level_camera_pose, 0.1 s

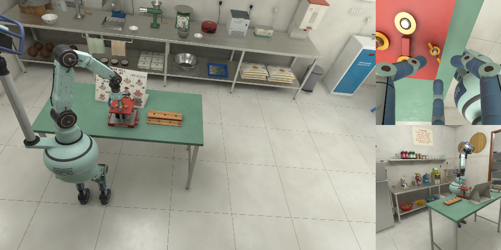R -381 1245 1289, -2 100 -7, -33 -7 -94, 43, tips 0 -29 146, 26 15 147, -26 15 146. Base. Camera 1437, 8 73 68, 99 -11 0
R405811572498600493467493406043t500500500i500500500m500500500 B500500500

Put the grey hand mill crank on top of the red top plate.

R399808576499600493490493401040t500502500i496498499m502499500
